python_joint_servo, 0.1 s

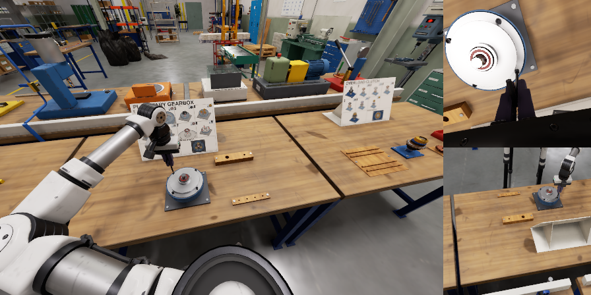R joints -91 93 80 108 84 98 148, 618 288 147, 0 0 -100, -25 97 0, 5. Torso joints 690. Base. Camera 252 13 607, 72 12 -68, 16 -99 0
arm.servo_j([-1.591, 1.623, 1.402, 1.880, 1.467, 1.715, 2.590])
arm.gripper.move(0.005)
torso.move(0.690)
base.move(0.000, 0.000, 0.000)

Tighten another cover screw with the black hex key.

arm.servo_j([-1.590, 1.648, 1.418, 1.871, 1.443, 1.699, 2.074])
arm.gripper.move(0.000)
